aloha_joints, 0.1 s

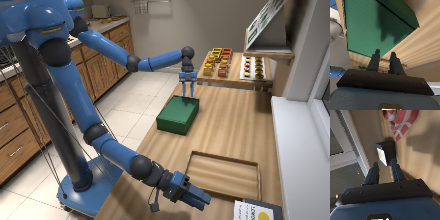R joints 54 19 85 34 -44 -126, 538 -698 111, 81 -45 -38, -33 18 -93, 36. L joints -19 49 59 31 -102 -74, 634 -95 143, -10 -49 -86, 98 -20 0, 30. Torso joints 617. Base. Camera 399 -1069 728, 9 82 -56, 99 -15 -6
[-0.334, 0.853, 1.038, 0.537, -1.782, -1.295, 0.32, 0.941, 0.339, 1.487, 0.588, -0.767, -2.191, 0.38, 0.617, 0.000, 0.000, 0.000]

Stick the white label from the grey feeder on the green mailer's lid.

[-0.334, 0.852, 1.037, 0.537, -1.781, -1.296, 0.32, 0.939, 0.339, 1.481, 0.588, -0.762, -2.193, 0.38, 0.617, 0.000, 0.000, 0.001]
